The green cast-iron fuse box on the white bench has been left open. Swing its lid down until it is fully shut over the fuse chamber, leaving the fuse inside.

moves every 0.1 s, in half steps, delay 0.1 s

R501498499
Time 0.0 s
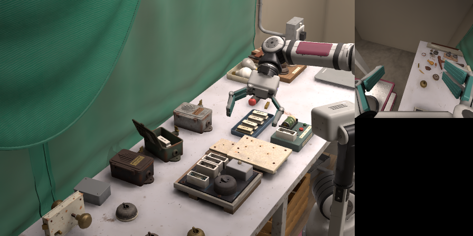C531 R546711604463548420407487535120e640679602

R493504510499510499500
R481516526497524497500
R470526541499534496500
R463532551499536496500
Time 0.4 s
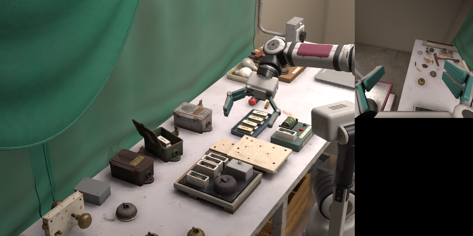C531 R543713608455547424412489546120e640679601

R460534554499536496500
R460536554499538496500
R461536552499538496500
R460536554499538496500
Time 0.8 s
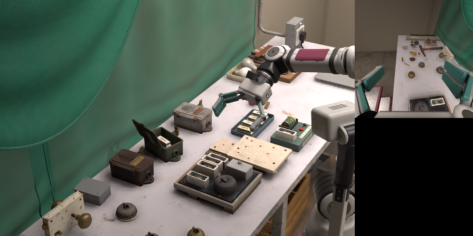C531 R534722619438548438427492568120e636678599

R460536554499536496500
R460534554499536496500
R460536554499538496500
R460536554499538496500
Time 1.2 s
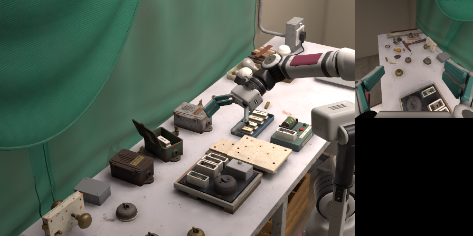C531 R524730631425549456448496585120e630676598

R460536554499538496500
R460536554499538496500
R458536552499538496500
R458536552500538494500
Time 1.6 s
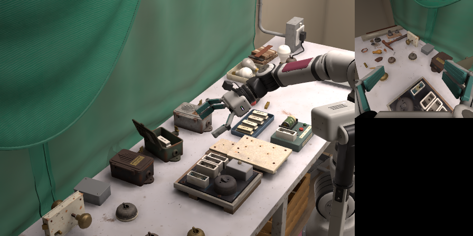C531 R515739643418552477473499596120e623675598

R460536551500538494500
R460536548500536497500
R457536548500536497500
R457536548499538496500
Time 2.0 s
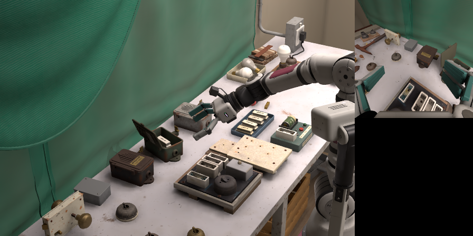C531 R505747654416555499499501600120e613674599

R457538548499538496500
R457538545499538496500
R456538544499538496500
R455538542499536496500
